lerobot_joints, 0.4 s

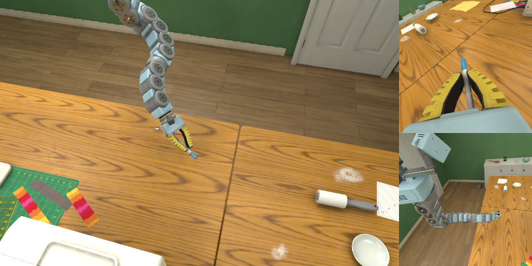R joints 8 -1 -26 26 -4 -22 117, 673 234 87, 67 49 -56, 59 -81 0, 7. Torso joints 438. Base. Camera 1333 228 1107, -58 5 -81, 9 100 0
{"j1.pos": 8.0, "j2.pos": -0.5, "j3.pos": -25.7, "j4.pos": 26.0, "j5.pos": -4.0, "j6.pos": -22.1, "j7.pos": 117.2, "grip.pos": 8, "t1.pos": 438.1, "forward.pos": 0.0, "left.pos": 0.0, "turn_left.pos": 0.0}

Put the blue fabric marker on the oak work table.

{"j1.pos": 20.1, "j2.pos": 0.9, "j3.pos": -20.3, "j4.pos": 25.6, "j5.pos": 13.8, "j6.pos": -30.8, "j7.pos": 102.8, "grip.pos": 2, "t1.pos": 438.1, "forward.pos": 0.0, "left.pos": 0.1, "turn_left.pos": 0.0}
